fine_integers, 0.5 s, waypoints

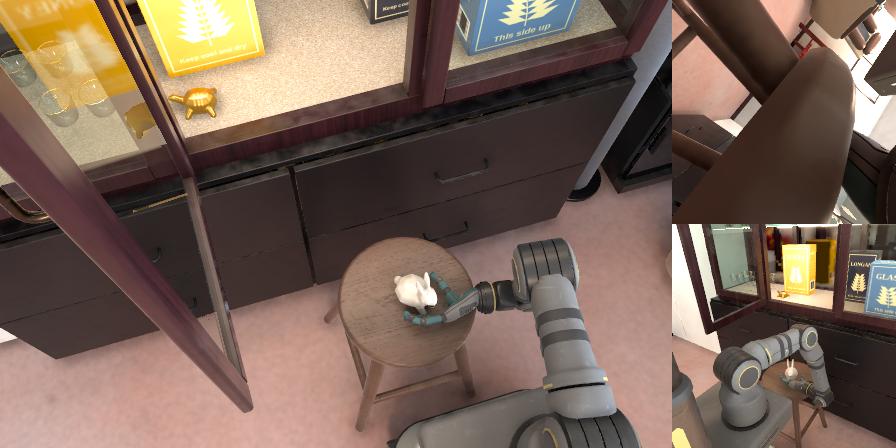R 438 76 474, 73 67 -12, -66 74 13, 81, tips 13 -16 100, 18 97 101, 4 96 102. Camera 42 315 1671, 45 -9 -89, -28 -96 -5
43841,7579,47382,-5244,16524,6457,8060,1312,-1640,10048,1769,9677,10082,380,9592,10219

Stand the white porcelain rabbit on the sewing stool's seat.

37763,2472,50170,-5326,16434,6336,8060,1299,-1910,9900,1765,9788,9881,382,9804,10088
